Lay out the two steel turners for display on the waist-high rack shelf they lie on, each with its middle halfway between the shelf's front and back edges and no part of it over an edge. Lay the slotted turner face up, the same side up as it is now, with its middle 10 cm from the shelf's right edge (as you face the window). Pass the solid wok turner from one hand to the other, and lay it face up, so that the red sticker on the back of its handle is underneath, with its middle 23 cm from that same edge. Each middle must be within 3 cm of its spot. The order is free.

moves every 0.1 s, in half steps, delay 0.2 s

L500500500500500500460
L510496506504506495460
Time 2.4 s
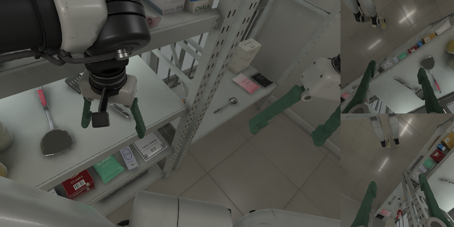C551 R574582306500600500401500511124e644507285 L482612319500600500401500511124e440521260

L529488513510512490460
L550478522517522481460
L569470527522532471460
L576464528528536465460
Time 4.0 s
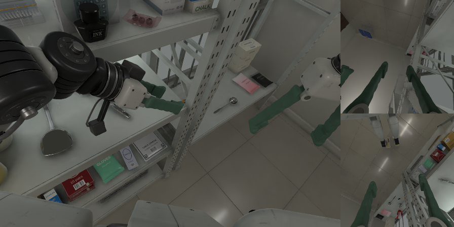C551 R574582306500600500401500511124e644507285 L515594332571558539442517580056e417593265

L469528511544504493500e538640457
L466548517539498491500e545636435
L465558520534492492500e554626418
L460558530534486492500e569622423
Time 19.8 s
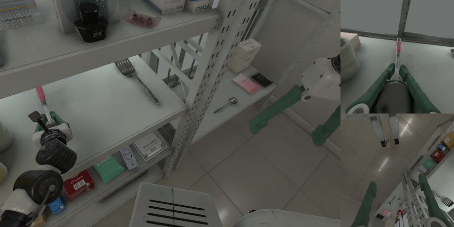C551 R574582306500600500401500511124e644507285 L413663358450540577584501554013e430631220

hold
R496506509492510509460e519508512 L518494499507510496500
R492512518481524518460e541516527 L540488498513520490500
R490518527472536523460e556528541 L555482496514528488500
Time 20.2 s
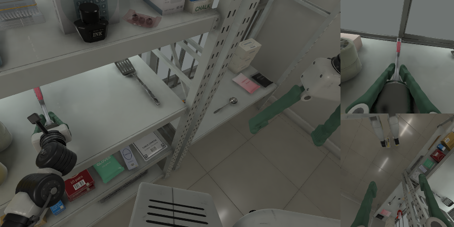C551 R574582306500600500401500511124e644507285 L412663357450539577584501554013e430632219

R489522532468542525500e564546558 L563478498511534487500
R483528535466548524460e564570574 L563482501503540489500
R480528537465552520460 L561482509494544494500
R480528537465556516465 L564482523485546502500
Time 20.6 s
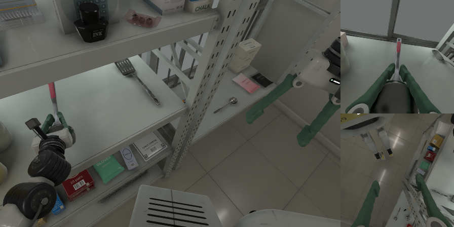C551 R572586311483597484407490535101e654513293 L423660357469535588592489537013e431627211

R482530536465556511500 L570482533483546510500
R481532539465558507500 L575484542486548515500
R477532541461562504500 L574484547488548516500
R474530543458562503500 L574484547494548517500
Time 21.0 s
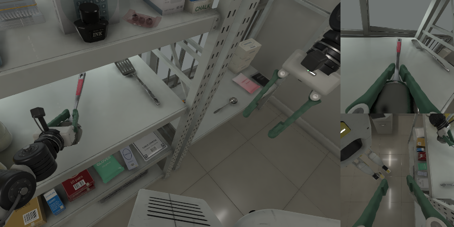C551 R567593320461587470434496575052e666535310 L439656362503544590600493500013e421610219

R474530543455560503500 L572482544499548519500
R478530543454560504500 L568480534507546517500
R481530543451558503500 L564476523512546514500
R485526541446554503500 L560476512516546512500
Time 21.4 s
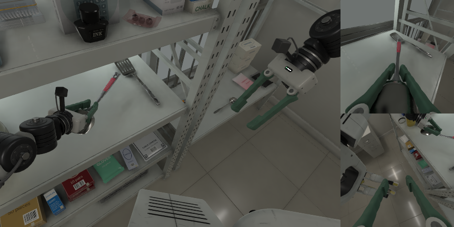C551 R562599329444575465473523593052e670554318 L455653371528550582593505464013e416601236

R485524541445550504500 L557474506519546512500
R487526542444548503500 L556474500522544510500
R491524540442546504500 L557472495524544509500
R495522540439542506500 L556472489524544509500
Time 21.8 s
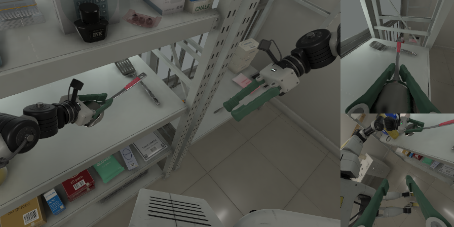C551 R558605338428559463507559581052e673574322 L468648374551544574575520436013e415597243

R500522539437540507500 L557470483526544508500
R502524540437538507500 L557468479528544505500
R504524539437534507500 L556468472532542503500
R507522540436530509500 L554466466535540501500
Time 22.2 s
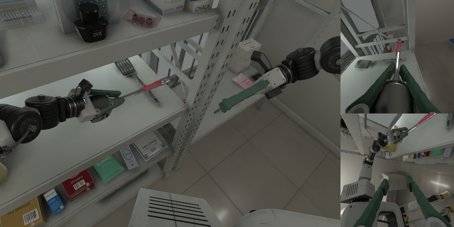C551 R558610347415539464524588541052e676594321 L480642371571536561549537421013e415594249

R508520537437528511500 L556464461537540500500
R509524536436526509500 L557460458539540496500
R509528536436524509500 L554456457541538495500
R505528529441518509500 L549454458542534492500
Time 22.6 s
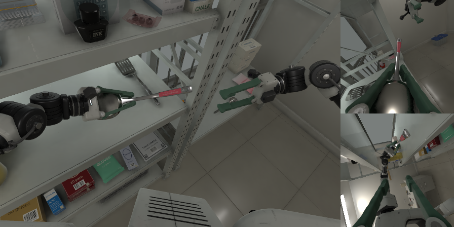C551 R559614355407520469523597496052e677608319 L490635365585525546527555421013e415592252

R499526519449512508500 L545454458538528490500
R495518512463508508500 L536462466528520493500
R497514506475506505500 L523474475519514493500
L511486487510508497500
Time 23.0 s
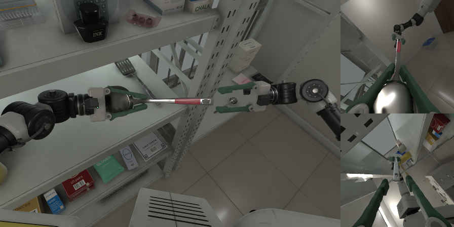C551 R560620361402501478513585450052e675625313 L502625355596508527511578438013e415590257

R499502498497500499500
hold
L498500501499500498500
R500500500
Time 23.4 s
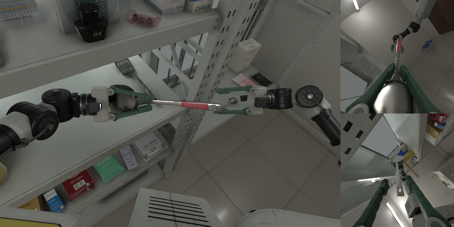C551 R560622362402498480510581443052e674627312 L505622352597505522509581443013e415589258

hold
R498500501
R483500498
R462500494
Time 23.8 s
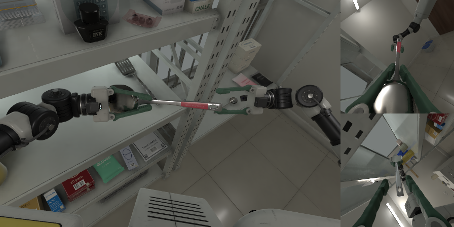C551 R560622362402499480511581443052e674627312 L504623353597505522509581442013e416589258

R434502490499500503500
R411502487
R397500481499500503500
R394496480
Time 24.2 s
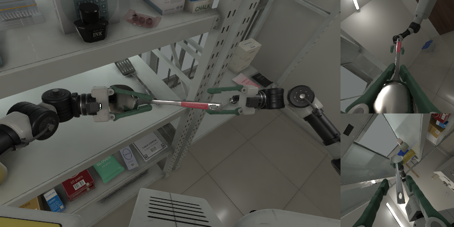C551 R549622360402497479510581443052e669627313 L504622353597505522509581442013e415589258

R403496480499502503500
R416494482
R435498487
R450498490
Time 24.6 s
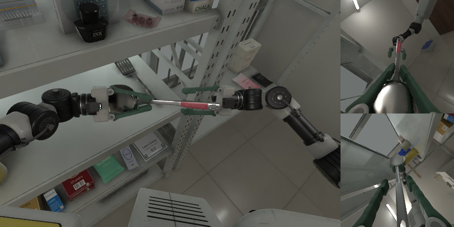C551 R526621356402495479508581442052e650628313 L504623353597505522509581442013e416589258

R464500493
R474500494
R482500497501500497500
R489500497
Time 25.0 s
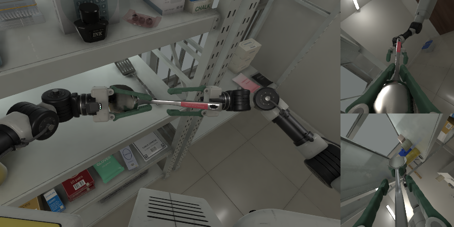C551 R518621354402495479508581442052e645627313 L504623353597505522509581442013e416589258

R495498499
hold
R500500500500500500460
R500500500500500500460
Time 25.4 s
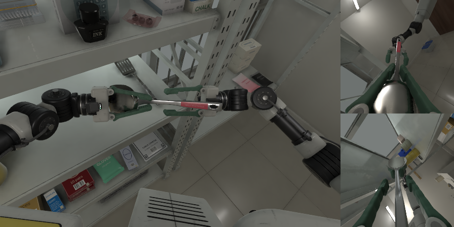C551 R515621354402496479509581442052e643626313 L504623353597505522509581442013e416589258

R500500500500500500460
R500500500500500500460
R500500500500500500470
hold
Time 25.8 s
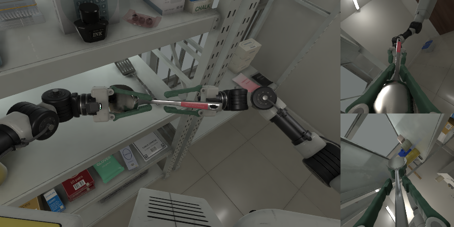C551 R515621354402496479509581442023e643626313 L504623353597505522509581442013e416589258

hold
hold
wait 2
L501500497500500500536
hold
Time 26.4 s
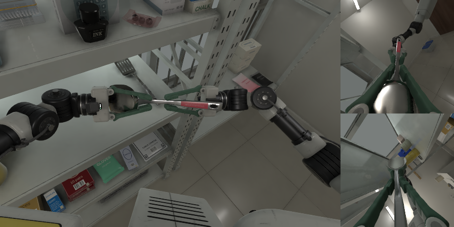C551 R515621354402497479510581442013e643626314 L504622353597505523509581443013e416589258

hold
hold
hold
hold
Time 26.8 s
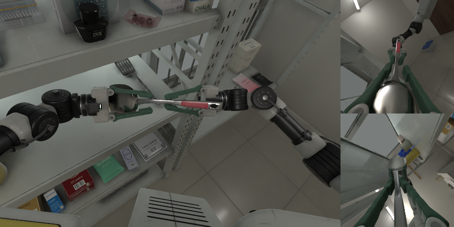C551 R515621354402496479509581442013e643626314 L505622352597505523510581443039e415590258

L496498498
L492496491
L486488480501498497500
L478478466500498496500e496524449
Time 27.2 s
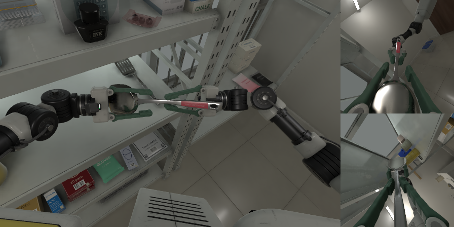C551 R515621354402496479509581442013e643626314 L504622352597505523509581443049e415590256

R499500498503502501500 L476468451499500494500
R499502498505502501500 L478464439496504493500
R494510497515504503500 L490468443493508495500
R484522496532508503500 L507484464490510499500
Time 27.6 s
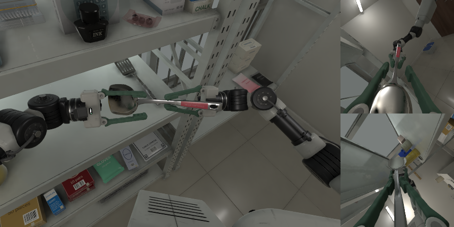C551 R515621354402496480509582443013e643627313 L500617344597501523513580442049e415595247

R477532497546510503500 L519496485491512501500
R477534500555512503500 L523498491492512502500
R478532501557512502500 L526500492492512502500
R477532504556512500500 L529502490491512501500
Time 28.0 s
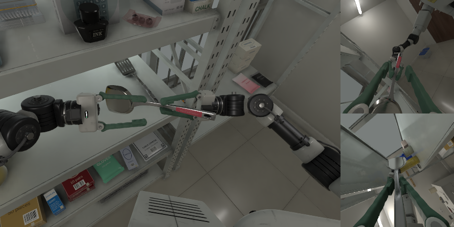C551 R511627353401499486503596472013e644630312 L502614337599502516508576436049e415596242

R479534508556512497500 L531502489492510498500
R481538515556514497500 L529500490494510497500
R485538522555514496500 L525496490496508498500
R488534528554512494500 L522492490498508497500
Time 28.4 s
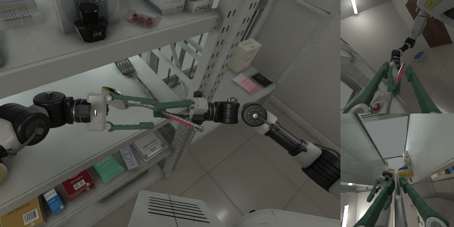C551 R507633354400504495503600508013e645631311 L507614335600502508504572431049e415595246

R491530528555512491500 L518488487498506497500
R492530530556512489500 L516488484500504496500
R494532534555514487500 L512488481500504493500
R496534537554514485500 L509488479500504493500
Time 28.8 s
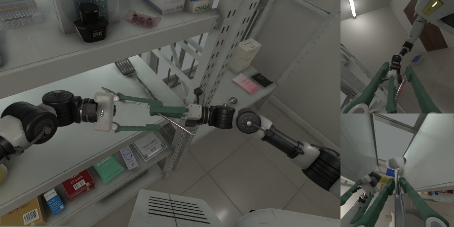C551 R504641360401508506510588547013e645631311 L512612332600500503502571430049e415593249

R495536540550514483500 L505490476500504493500
R495534542550514478500 L503490473500504493500
R494534541546516476500 L501490469500506493500
R495534540542516476500 L497490467500506493500
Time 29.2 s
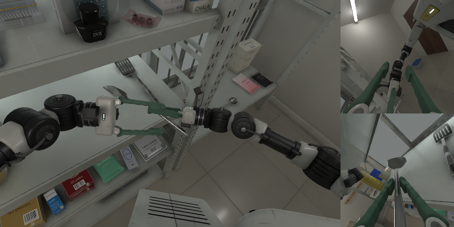C551 R503648368403515521526561575013e644629312 L514610328600495500504571430049e415595247

R495532535534514476500 L498492469500504493500
R494526529528510477500 L498492473500504493500
R493528527525510476500 L498494480
R490536531527512471500 L498498489501502497500
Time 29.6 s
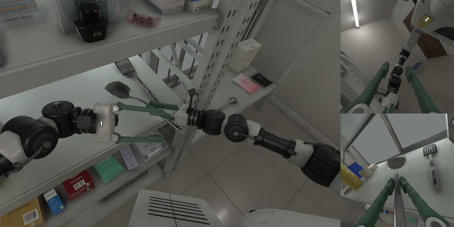C551 R502655377410524536542531585013e640626313 L513608321599490497505571430049e415598243

R490544534526514469500
R490546531522512474500
R494542522513508483500
R498534508
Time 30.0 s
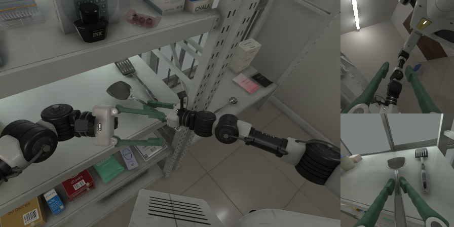C551 R500665384420534550554502584013e629622312 L513608319599488496506571430049e415599241

R499526498499500498500
R500518496497498502500
R500510496497498502534
R499504498498500501500
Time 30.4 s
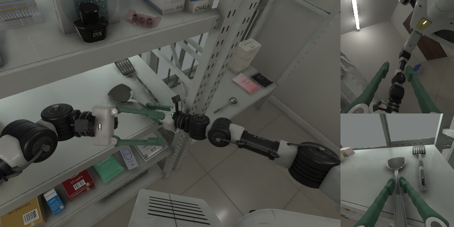C551 R499670385422535552555499583013e625623311 L513607319599488496505571430049e415599241

hold
hold
hold
hold
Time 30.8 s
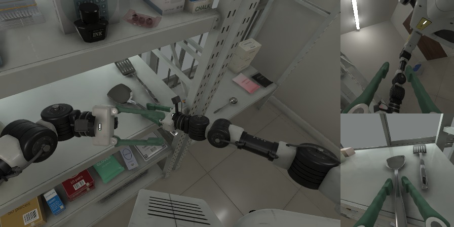C551 R499671385422535551555501584034e625624310 L513607319599488496506571430049e415599241

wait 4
R502492499500500500508
R503482498
R508466498
R512456493
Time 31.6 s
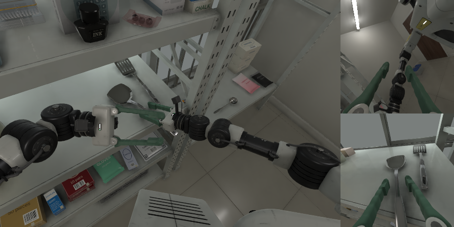C551 R499670385422535551555501584047e626623311 L513608319599488496506571430049e415599241

R527454480502498499500
R548462467503498498500
R571486454504500500500
R584506449504500500500
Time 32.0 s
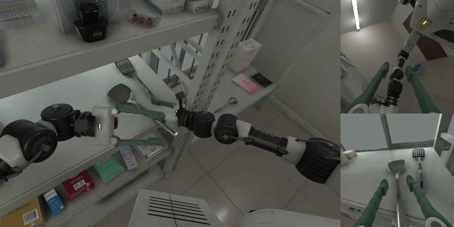C551 R502662382422535551555500584055e633620314 L513608319599488496506571430049e415599241

R590522443503498501500
R586524445 L500498500
R573526451499498503500
R558522460498500504500
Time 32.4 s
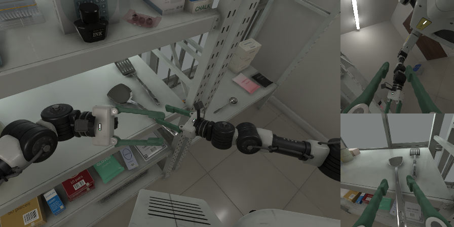C551 R519662372422534552555497584055e654623316 L513607319599488496506571430049e415599241

R541516471
R527510482498500501500
R513506490
hold
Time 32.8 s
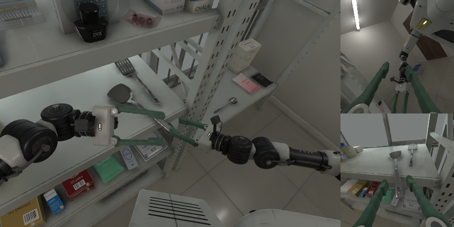C551 R533666363421533552555499584055e670627313 L513607319599488496506571430049e415599241

hold
hold
R496514505
R491530508
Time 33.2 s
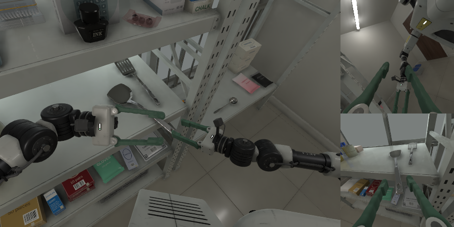C551 R534667362421534552555499584055e671627313 L513607319599488496506571430049e415599241

R486538508498500501500
R486538508
R490530506
R493520504
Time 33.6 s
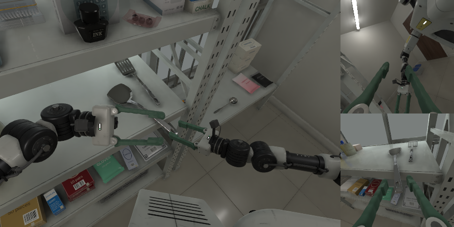C551 R532673364421534551555500584055e668630312 L513607319599488496505571430049e415599241

R495512503
R497510502
hold
R499502498
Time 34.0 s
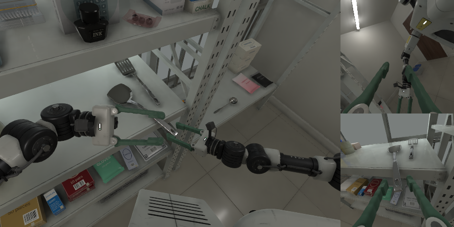C551 R530677365421534551555500584055e665632311 L513607319599488496505571430049e415599241

R499500498500498500460
R500500500500498500460
R501500502500500500460
hold
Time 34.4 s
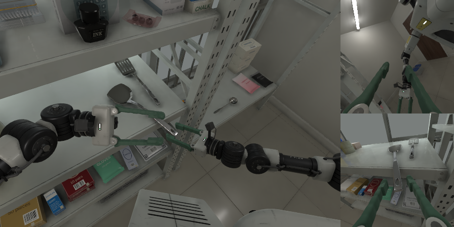C551 R530677364421534551554500584055e665633311 L513607319599488496506571430049e415599241

R500500500500500500460
R500500500500500500465
R500500500
hold
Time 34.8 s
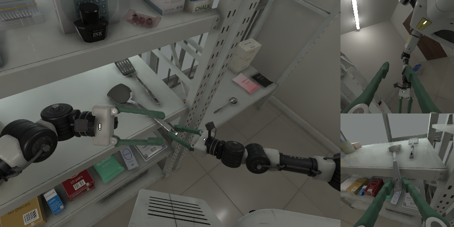C551 R530678365421534551554500584026e665633311 L513607319599488496506571430049e415599241

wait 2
R498492501
R493484504
R483476510
R472472519
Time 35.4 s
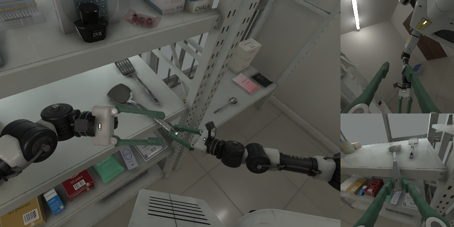C551 R530676365421534551554500584025e665632311 L513607319599488496505571430049e415599241

R459474529
R447480533
R439490538
R434496543
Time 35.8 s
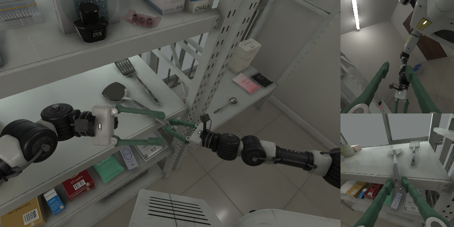C551 R523671369421534551554500584025e660630313 L513607319599488496505571430049e415599241

R434500543501502497500
R436500542
R443502538
R452502533
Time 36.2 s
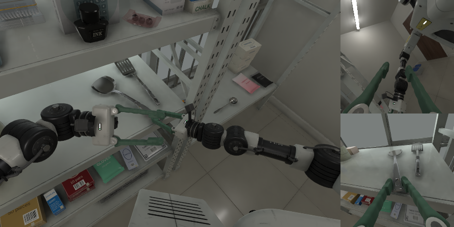C551 R509671378421534551554500584025e643627313 L513607319599488496505571430049e415599241

R462504527
R472504519
R482506513
R488506507500502500522
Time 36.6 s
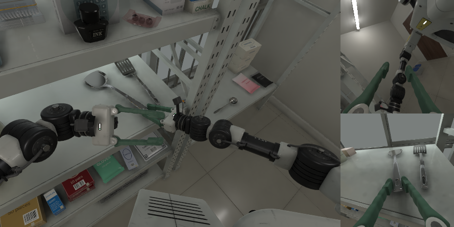C551 R499671385421534551554500584025e627625310 L513607319599488496505571430049e415599241

R495504503
R498502501
hold
hold
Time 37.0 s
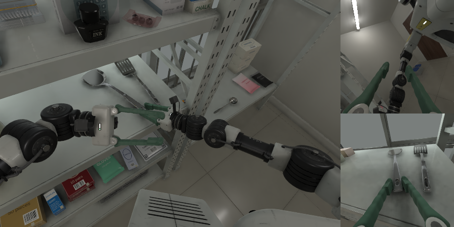C551 R497672386421534552555500584029e621624308 L513607319599488496506571430049e415599241

hold
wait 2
R502492499501500502500
R506482499502500503500
R513466495504500507500
